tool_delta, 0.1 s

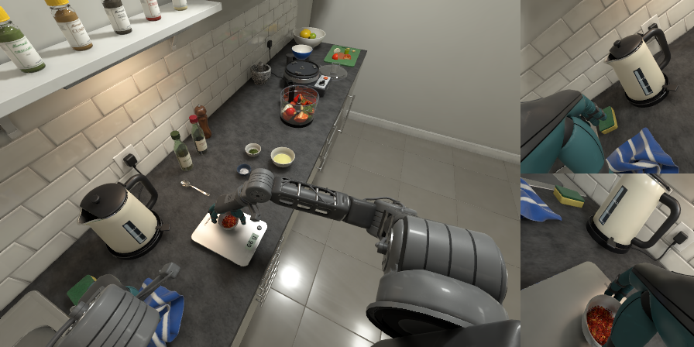R -106 687 365, -1 100 0, -99 0 13, 83, tips 15 -2 125, 24 96 126, 6 96 126, -10 40 66. L -252 500 86, 0 100 0, 89 0 -45, 96, tips 15 12 123, 21 -106 124, 4 -106 125, -13 -107 122. Base. Head -63 50. Camera 734, 0 77 64, 100 0 0

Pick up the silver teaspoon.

R500500492500500500501t500499500i500501500m500501500r500500500 L500500500
